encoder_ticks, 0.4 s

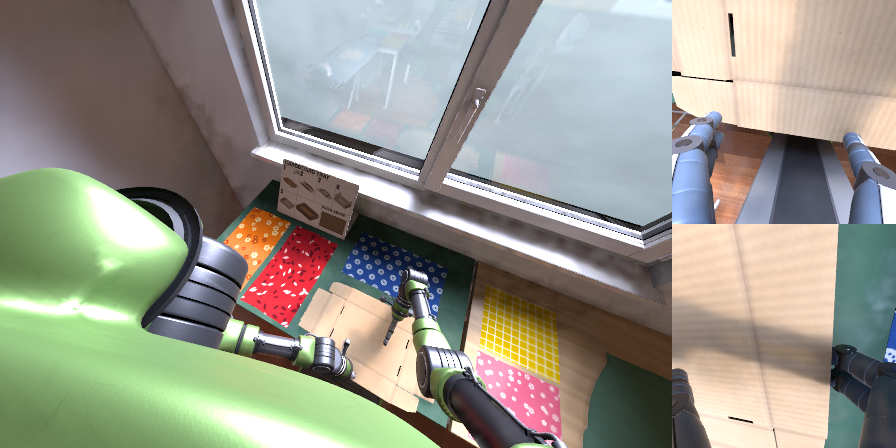R joints -18 15 48 15 -110 17, 380 -89 8, -16 0 -99, 99 -1 -16, 118, tips 0 -104 126, 12 31 130, -12 31 131. L joints -71 -32 102 16 -39 151, 127 51 32, 1 13 -99, -1 -99 -13, 126, tips 0 75 145, 12 -74 146, -12 -74 147. Torso joints 775. Base. Camera 96 33 1009, 50 25 -83, 45 -89 0
1845,2222,2594,2215,794,2246,118,0,-104,126,12,31,130,-12,31,131,1239,1680,3203,2228,1602,3765,126,0,75,145,12,-74,146,-12,-74,147,775,0,0,2048

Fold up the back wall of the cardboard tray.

1845,2221,2594,2215,795,2246,118,0,-104,126,12,31,130,-12,31,131,1452,1683,3237,2367,1509,3496,126,0,75,145,12,-74,147,-12,-74,147,775,0,0,2048
